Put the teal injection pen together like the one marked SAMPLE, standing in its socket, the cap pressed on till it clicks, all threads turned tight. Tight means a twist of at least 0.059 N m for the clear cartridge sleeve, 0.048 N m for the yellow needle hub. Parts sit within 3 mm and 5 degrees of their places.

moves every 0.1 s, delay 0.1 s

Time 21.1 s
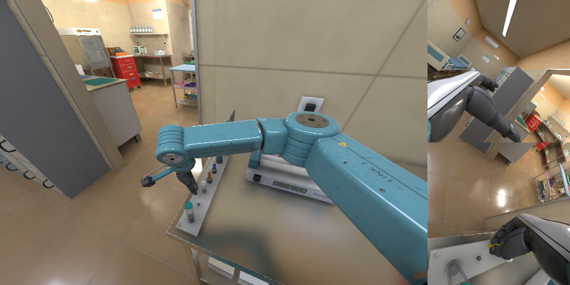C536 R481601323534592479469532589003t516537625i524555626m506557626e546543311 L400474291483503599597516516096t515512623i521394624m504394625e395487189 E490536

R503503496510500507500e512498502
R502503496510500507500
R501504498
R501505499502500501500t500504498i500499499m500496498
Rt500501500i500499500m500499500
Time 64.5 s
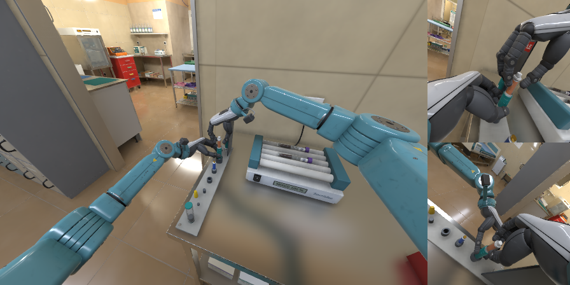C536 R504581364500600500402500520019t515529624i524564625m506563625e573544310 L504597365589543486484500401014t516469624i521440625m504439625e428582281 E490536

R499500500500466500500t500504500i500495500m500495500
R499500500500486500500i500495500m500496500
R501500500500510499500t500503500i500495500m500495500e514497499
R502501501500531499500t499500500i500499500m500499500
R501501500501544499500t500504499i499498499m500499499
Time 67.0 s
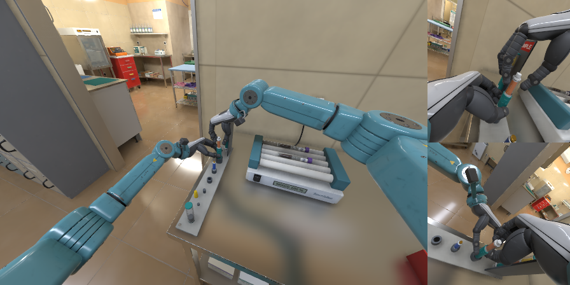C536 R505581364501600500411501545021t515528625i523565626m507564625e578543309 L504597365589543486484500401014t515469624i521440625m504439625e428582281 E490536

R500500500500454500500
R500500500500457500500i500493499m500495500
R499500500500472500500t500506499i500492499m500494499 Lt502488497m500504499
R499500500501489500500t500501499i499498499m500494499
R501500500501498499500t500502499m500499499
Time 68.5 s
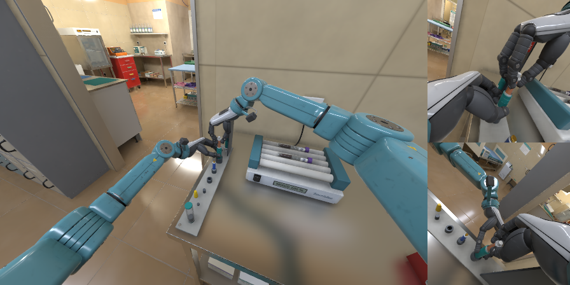C536 R504581364501600500410501544006t515536624i524557625m506558625e580541308 L504597365589543486484500401014t516469624i521440626m504439625e428582281 E490536

R500500499500548501500e503492499
R500500500500549501500
R499500501500553500500
R499499501500556500500
R500499500500557500500
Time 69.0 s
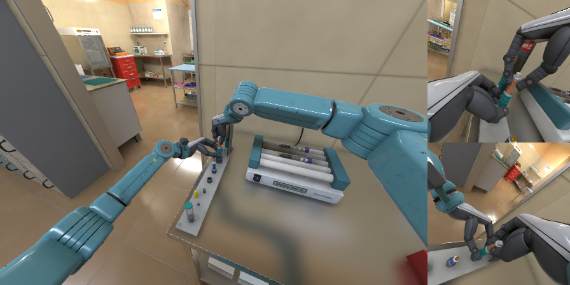C536 R504581364500600499479501598006t515536624i524557625m506558625e574536309 L504597365589543486484500401014t516469624i521440626m504439625e428582281 E490536

R500500500501550500500t501512496i498493498m500495498e460490505
R500499500t501503499i500499499m500499499
R500501500500504499500t501499500i500501500m500501500
R501509500t502499500i500502500m500501500
R501514500500492500500t501499500i500503500m500502500
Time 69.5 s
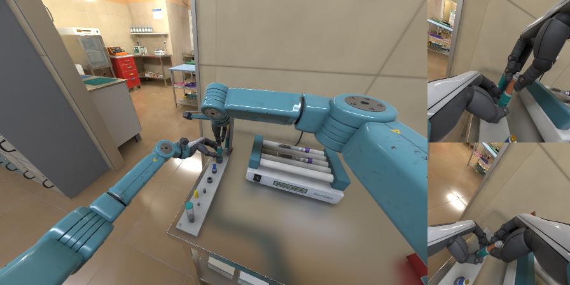C536 R504581364500600500530500595009t514534624i525558625m506559625e564534311 L504597365589543486484500401014t516469624i521440626m504439625e428582281 E490536

R500511500500474500500t501498500i500503500m500503500
R501504500499456500500t501495500i500507500m500505500
R501500500499448501500t501495500i499505500e539506492
R500500500500447501500
R499499500500449501500t500499500
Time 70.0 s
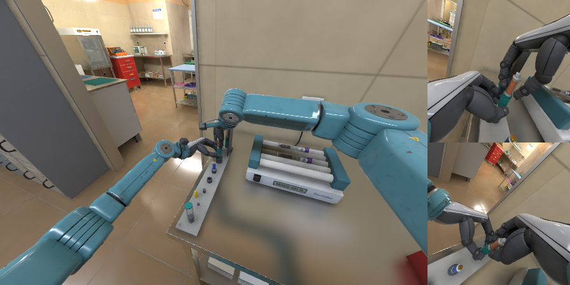C536 R505585364501600499468501595020t515529625i524565625m506564625e579538308 L504597364589543486484500401014t516469624i521440626m504439625e428582281 E490536

R500499500500451501500t500504500i500497500m501498500
R500499501500453501500t500506500i500495500m501495500
R499499501500454501500
R499499500500469501500t500505500i500495500m500495500
R499500500500491501500t500505500i500495500m500495500e496499501
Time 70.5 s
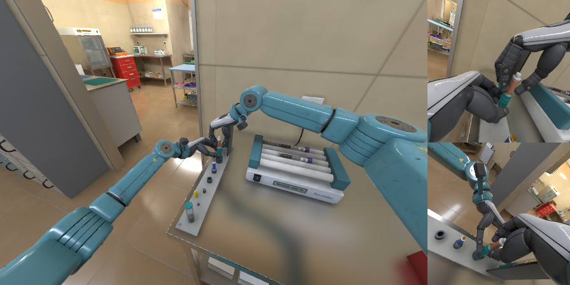C536 R504585364500600500408500539012t515533625i524561625m507561625e578544308 L504597364589543486484500401014t516469624i521440626m504439625e428582281 E490536

R500500500500516500500t499500500i500495500m499500500
R501500500500534499500t500503499i500499499m500499499
R501501500500544499500t501511496i499496498m499496498e507492498
R500500500501548500500t503518493i498494497m500492496
R499500500501551500500t503520493i498491497m499491496
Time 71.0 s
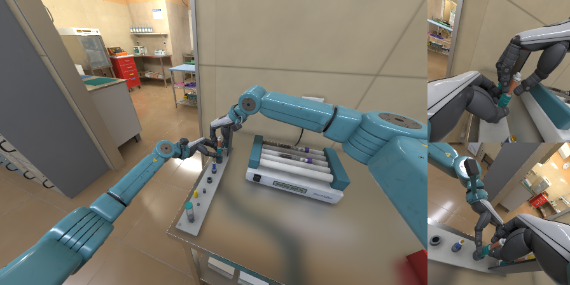C536 R505585364501600499435501576008t514535624i524558625m506559625e581540308 L504597365589543486484500401014t516469624i521440626m504439625e428582281 E490536

R499499500501552500500
R500499501501553500500t505517494m499491496
R500499501501554501500t507517494
R500499500500546500500m500491496
R500499500500526500500 Lt501491497i499511496m500506497
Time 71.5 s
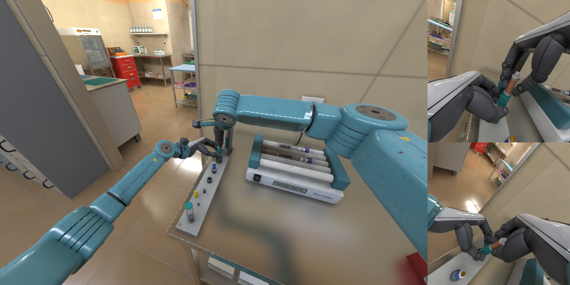C536 R504585364499600500522500597005t511537623i524557625m506558625e565538311 L504597364589542485484500401014t515468624i521439626m504438626e428582281 E490536

hold
R501500500t509517494
hold
Rt508515495i498494498m500492497
R500500500500497499500t503506498i499497499m500497499
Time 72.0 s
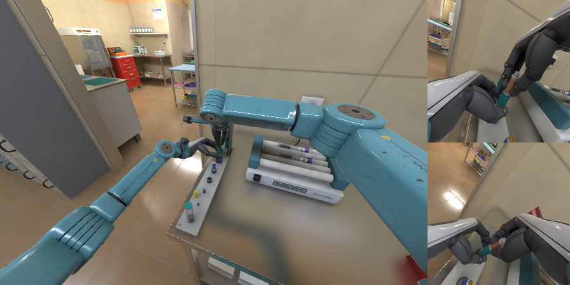C536 R504585364499600500536500593006t512537624i524557625m506559625e563538311 L504597364589542485484500401014t515468623i521440626m504438625e428582281 E490536

R501500500500492499500t499500500i500501500m500501500
R501500500500477500500t500499500i500501500e520498498
R500500500499460501500t500499500i500502500m500502500
R501500500499450501500t501498500i500502500m500502500
R501500500500447500500t500496500i500505500m500505500
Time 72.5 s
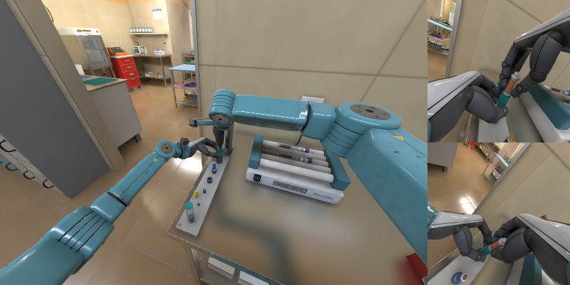C536 R504585364500600499495501600011t511534624i525559625m506560625e575539309 L504597364589543485484500401014t515468623i521440625m504438625e428582281 E490536

R500500499500448501500t502494500i500506500e526507493
R499500500500450501500t503496500i499506500
R499499500500451501500i499503500
R499500500500451501500i499500500
R499499500500460502500t501500500i500499500
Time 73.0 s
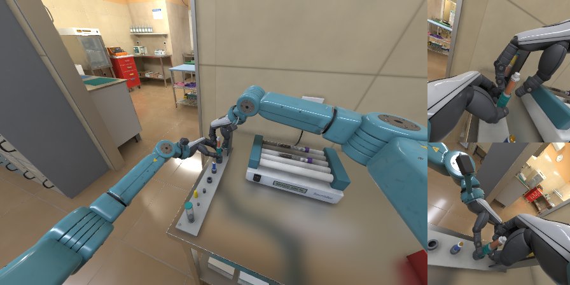C536 R504585364501600500418501557021t514529624i524566625m506565625e580544308 L504597364589543486484500401014t515469624i521441625m504439625e428582281 E490536

R499499500500479501500
hold
R500500500500499500500
hold
hold
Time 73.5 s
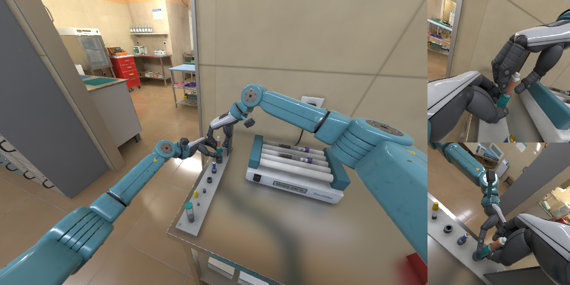C536 R504585364499600500405500532021t515529624i524565625m506565625e577545309 L504597364589543486484500401014t515469624i521441625m504439625e428582281 E490536

R498500500
R497501500t501502500i500497500m500497500
Rt501504500i500495500m500495500
Ri500495500
Rt500504500i500495500m500495500
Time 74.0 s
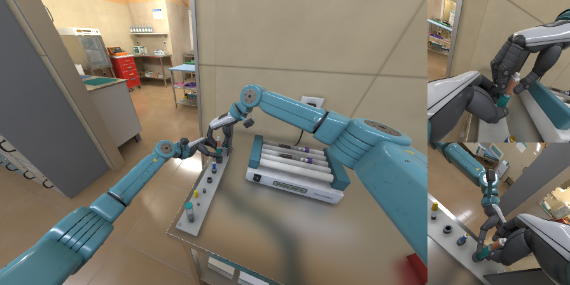C536 R504585364500600500405500532015t515531624i524562625m506562625e577546309 L504597364589543486484500401014t515469624i521441625m504439625e428582281 E490536

Rt500503500i500495500m500495500 Lt502489497i499508497
Rt500498500i500495500m500495500
Rt500498500i500498500m500497500
Rt501507498i499497498m500498498
Rt501515496i498494497m500495497
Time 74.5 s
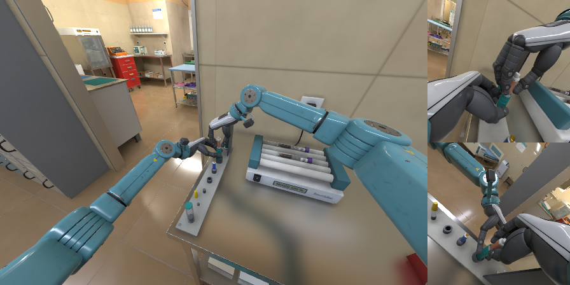C536 R504585364499600500405500532011t515531624i524557626m506557626e577546309 L504597364589543486484500401014t515469624i521441625m504439625e428582281 E490536

Rt502520493i498491496m499492495
R500500500500501500500t501518494
R499499500500504500500
R499499500501510500500
R499499500501524499500
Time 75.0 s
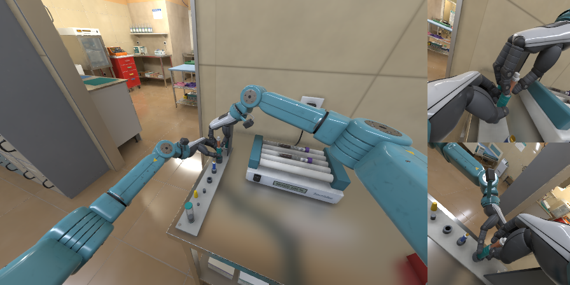C536 R504585364500600499407500536006t515535624i524556625m505556624e578545308 L504597364589543486484500401014t515469624i521441625m504439624e428582281 E490536

R500500500500537499500e511486497
R500500500500545500500e506491498
R500499500500549501500
R499499500500552501500t506516495m500491496
R499499500500553500500
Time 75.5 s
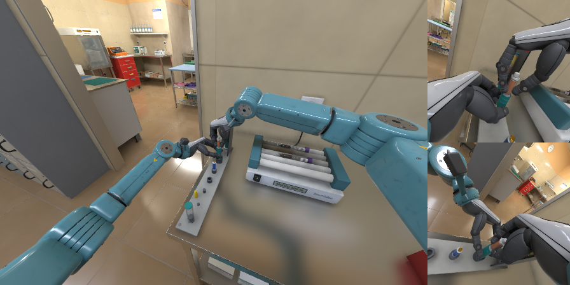C536 R504585364500600499454501589005t510536623i524555624m506557625e578541308 L504597364589543485484500401014t515469624i521441625m504438625e428582281 E490536

R499499500501553500500t509515495
R500500500501553500500e458492507
R500499500500540499500t511515495m500489495
R500499500500520499500
L495501502500499500500t501492498m501507497
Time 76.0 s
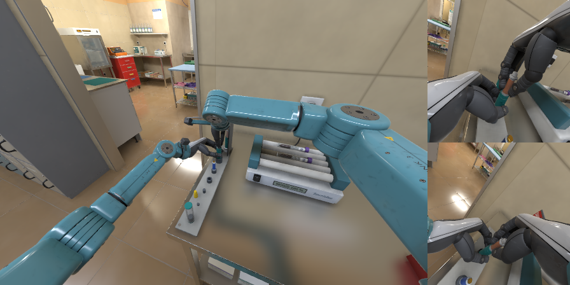C536 R503585364500600500534500594005t510536623i524555624m506558625e562538311 L505597364589542485483500401011t516467623i521442625m504438625e429582281 E490536

hold
Rt511516494i497492497
Rt508511497i498494498m499493497 L494501501
Rt502503499i499498499m500499499
Rt499500500i500500499m500502501
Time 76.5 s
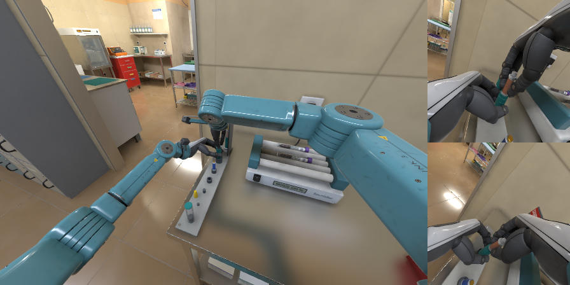C536 R504585364500600500536500593006t512535624i525557625m506556625e562538311 L505597364589542485484500401011t516466623i521443625m505438625e428582281 E490536

Rt499499500i500501500m500503501
Rt500498500i500501500m500503500
Rt501498500i500502500m500503500
Rt502493500i500507500m500507500
Rt503494500i500509500
